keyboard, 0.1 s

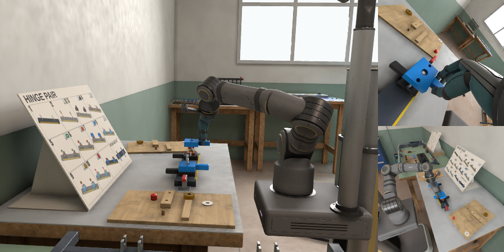R 52 250 1171, -3 100 2, 5 -2 100, 12, tips 12 27 104, 20 52 105, 5 52 105. Base. Camera 327, 0 17 99, 100 -2 0

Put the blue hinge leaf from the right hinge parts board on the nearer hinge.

> f2 x12
